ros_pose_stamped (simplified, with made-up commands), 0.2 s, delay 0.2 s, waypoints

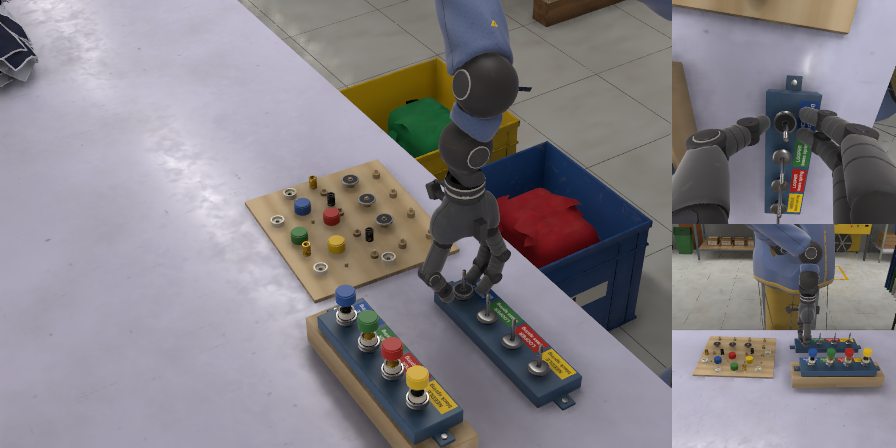R 581 -522 953, 0 1 -100, -79 61 1, 36, tips 0 -30 176, 15 29 178, -15 28 178. Base. Camera 1848 -162 2124, -71 -32 -62, -38 92 -4
pose: {position: {x: 0.5812, y: -0.5222, z: 0.9532}, orientation: {x: -0.440, y: 0.898, z: 0.005, w: 0.002}}
gripper: {position: 0.0359}
thumb: {thumb_x: 0.0000, thumb_y: -0.0298, thumb_z: 0.1764}
index: {index_x: 0.0152, index_y: 0.0289, index_z: 0.1782}
middle: {middle_x: -0.0152, middle_y: 0.0284, middle_z: 0.1780}
base: {forward: 0.0000, left: 0.0000, turn_left: 0.000}

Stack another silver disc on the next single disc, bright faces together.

pose: {position: {x: 0.5763, y: -0.5274, z: 1.0157}, orientation: {x: -0.439, y: 0.899, z: 0.003, w: 0.000}}
gripper: {position: 0.0369}
thumb: {thumb_x: 0.0000, thumb_y: -0.0296, thumb_z: 0.1764}
index: {index_x: 0.0152, index_y: 0.0293, index_z: 0.1781}
middle: {middle_x: -0.0152, middle_y: 0.0287, middle_z: 0.1779}
base: {forward: 0.0000, left: -0.0002, turn_left: 0.000}
